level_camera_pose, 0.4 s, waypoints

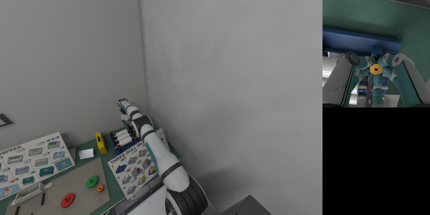R -318 764 739, 0 100 -1, 98 0 -20, 20, tips 0 -18 145, 16 -4 145, 14 11 146, -7 17 146, -14 -11 145. Base. Camera 906, 0 60 80, 100 0 0
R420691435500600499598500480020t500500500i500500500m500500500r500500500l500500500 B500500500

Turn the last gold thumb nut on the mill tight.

R421691435500600499598500479022t500498500i502499500m501501500r499500500l496505500
